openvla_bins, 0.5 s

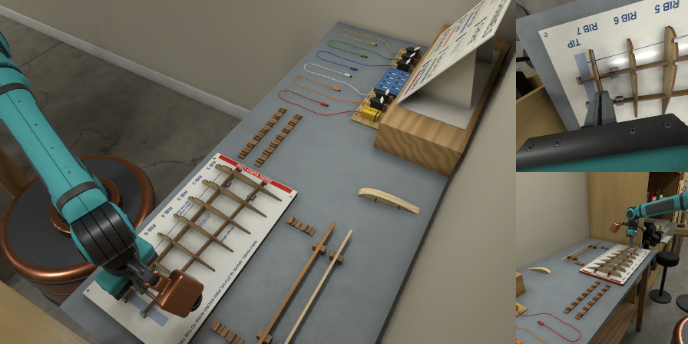R -250 245 802, 4 63 77, 55 -66 51, 3. Camera 823, -4 -63 -77

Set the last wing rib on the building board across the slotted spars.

129 132 131 128 128 128 0
